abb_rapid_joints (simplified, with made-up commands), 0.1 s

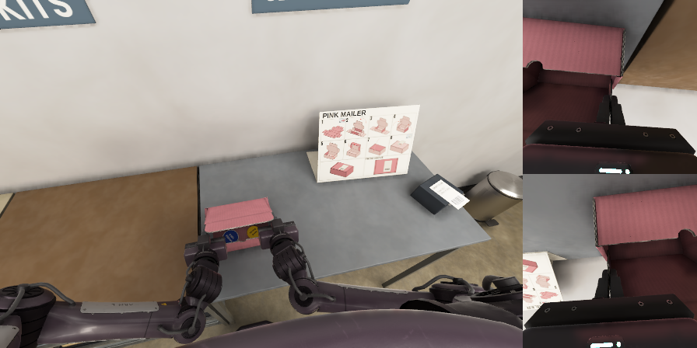R joints 7 36 -72 104 57 -36 28, 467 -117 119, 89 0 -47, 0 100 1, 2. L joints 42 31 -117 99 75 -57 46, 461 92 114, 88 1 -47, -1 100 0, 2. Torso joints 916. Base. Head -12 50. Camera 129 -15 772, 62 -13 -77, -20 -98 0
T_ROB_R: MoveAbsJ [7.2,35.7,-72.2,104.0,57.0,-35.9,28.4], v10, fine, tool0;
T_ROB_R: g_MoveTo 2.3;
T_ROB_L: MoveAbsJ [41.7,31.1,-116.9,98.6,74.6,-56.8,46.0], v10, fine, tool0;
T_ROB_L: g_MoveTo 2.3;
Set_torso [916.3];
Set_base [0.0,0.0,0.0];
Set_head [-11.6,50.5];

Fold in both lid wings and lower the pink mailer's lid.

T_ROB_R: MoveAbsJ [7.2,35.6,-72.2,103.9,57.0,-35.8,28.5], v20, fine, tool0;
T_ROB_R: g_MoveTo 14.3;
T_ROB_L: MoveAbsJ [41.6,30.8,-117.0,98.4,75.1,-56.5,45.8], v20, fine, tool0;
T_ROB_L: g_MoveTo 0.2;
